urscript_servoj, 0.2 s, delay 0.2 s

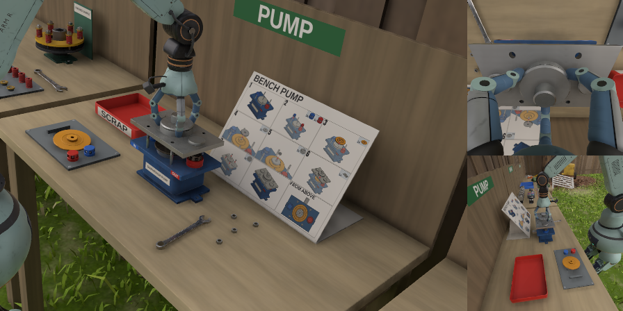R joints 10 16 106 1 51 -71, 448 -83 173, 1 -1 -100, 49 87 0, 76, tips 0 -45 146, 38 23 146, -42 25 146. Torso joints 287. Base. Camera -324 -1022 758, 64 60 -48, 73 -68 12
servoj([0.1792, 0.2837, 1.8458, 0.0198, 0.8830, -1.2447])
rq_move(119)
set_thumb([0.000, -0.045, 0.146])
set_index([0.038, 0.023, 0.146])
set_middle([-0.042, 0.025, 0.146])
set_torso([0.287])
set_base([0.000, 0.000, 0.0000])

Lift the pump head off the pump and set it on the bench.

servoj([0.2034, 0.1250, 1.9990, 0.0235, 0.8886, -1.2712])
rq_move(146)
set_thumb([0.000, -0.011, 0.135])
set_index([-0.003, -0.001, 0.126])
set_middle([0.001, -0.001, 0.127])
